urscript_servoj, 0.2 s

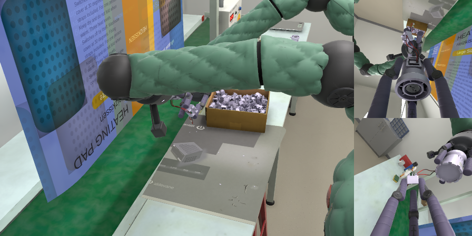R joints -12 36 10 87 73 69 -32, 546 150 449, -11 99 -10, 6 11 99, 25. L joints 11 24 6 65 37 95 -57, 564 185 524, -4 -85 -53, 71 35 -61, 48. Torso joints 231. Camera 259 896 937, 33 -78 -54, -93 -36 -5
servoj([-0.2080, 0.6249, 0.1716, 1.5170, 1.2820, 1.2118, -0.5650]) # right
rq_move(192) # right
servoj([0.1944, 0.4141, 0.1086, 1.1405, 0.6430, 1.6532, -1.0027]) # left
rq_move(136) # left
set_torso([0.231])

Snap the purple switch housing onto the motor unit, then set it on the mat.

servoj([-0.1877, 0.5998, 0.2274, 1.5988, 1.4878, 1.2465, -0.6275]) # right
rq_move(255) # right
servoj([0.2140, 0.4176, 0.1139, 1.1469, 0.6928, 1.6625, -1.0042]) # left
rq_move(159) # left
